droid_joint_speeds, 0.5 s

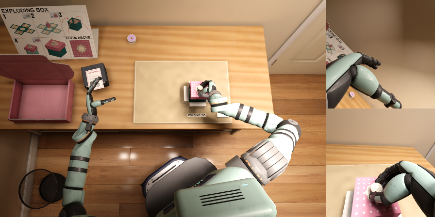R joints -6 50 -24 113 18 -73 146, 394 -373 913, 50 29 -82, 39 -92 -8, 19, tips 13 22 104, 18 54 105, 3 53 105. L joints 40 34 -46 82 7 19 126, 552 18 1168, 0 -99 15, -99 -1 -11, 81, tips 13 10 103, 18 -89 104, 3 -89 105. Torso joints 402. Base. Camera 149 46 2114, 21 -16 -96, -59 -81 1

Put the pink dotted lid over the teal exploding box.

[0.01, -0.11, -0.06, 0.00, -0.19, -0.14, 0.02, 0.95, 0.000, 0.000, 0.000, 0.000, 0.000, 0.000, 0.000, 0.000, 0.000, 0.00, 0.00, 0.00, 0.00, 0.00, 0.00, 0.00, 0.00, 0.000, 0.000, 0.000, 0.000, 0.000, 0.000, 0.000, 0.000, 0.000, 0.000, 0.000, 0.000, 0.000]
